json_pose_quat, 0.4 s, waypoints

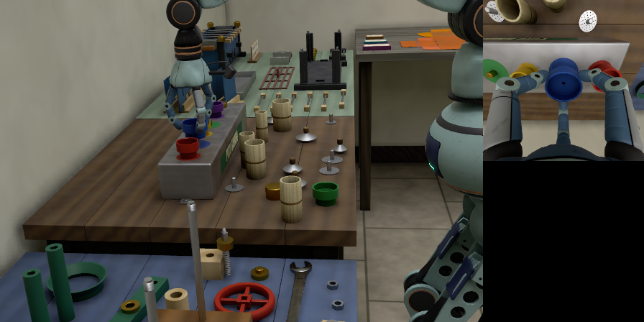R 604 109 936, 0 0 -100, 50 87 0, 53, tips 0 -34 146, 29 17 146, -31 17 146. Base. Camera 252 1434 1352, 17 -92 -35, -98 -16 -6
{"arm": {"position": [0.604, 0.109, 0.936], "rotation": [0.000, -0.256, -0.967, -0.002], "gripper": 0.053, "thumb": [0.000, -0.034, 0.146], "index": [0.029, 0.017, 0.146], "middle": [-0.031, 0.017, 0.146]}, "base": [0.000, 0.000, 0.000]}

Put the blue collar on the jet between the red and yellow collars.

{"arm": {"position": [0.604, 0.109, 0.919], "gripper": 0.038, "thumb": [0.000, -0.020, 0.142], "index": [0.013, 0.008, 0.140], "middle": [-0.013, 0.007, 0.140]}}
